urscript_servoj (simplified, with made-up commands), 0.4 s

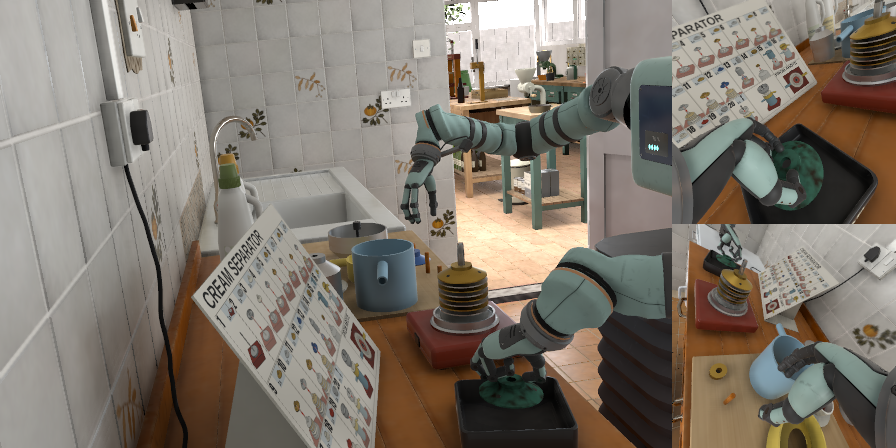R joints 21 66 -10 111 108 -85 19, 427 -306 167, -8 8 -99, 78 62 -1, 48, tips 13 9 105, 20 70 106, 5 70 105. L joints 28 63 -35 98 101 -58 20, 459 262 65, -18 -32 -93, -91 42 3, 18, tips 14 -18 91, 14 -59 92, 5 -38 53. Torso joints 376. Base. Camera 747 1065 502, -9 -97 -23, -99 12 -10
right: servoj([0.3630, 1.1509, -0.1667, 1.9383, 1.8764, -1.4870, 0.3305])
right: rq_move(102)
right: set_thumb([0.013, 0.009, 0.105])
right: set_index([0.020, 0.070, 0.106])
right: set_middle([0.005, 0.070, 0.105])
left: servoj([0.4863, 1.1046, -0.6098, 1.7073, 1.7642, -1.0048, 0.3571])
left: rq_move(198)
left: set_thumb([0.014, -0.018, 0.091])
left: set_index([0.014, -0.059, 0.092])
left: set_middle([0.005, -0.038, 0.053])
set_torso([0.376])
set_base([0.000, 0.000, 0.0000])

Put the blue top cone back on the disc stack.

right: servoj([0.1556, 1.1547, 0.0072, 1.7868, 1.8688, -1.4305, 0.0560])
right: rq_move(100)
left: servoj([0.4872, 1.1034, -0.6108, 1.7056, 1.7634, -1.0053, 0.3571])
left: rq_move(247)
left: set_thumb([0.016, -0.029, 0.087])
left: set_index([0.016, -0.049, 0.087])
left: set_middle([0.005, -0.038, 0.052])
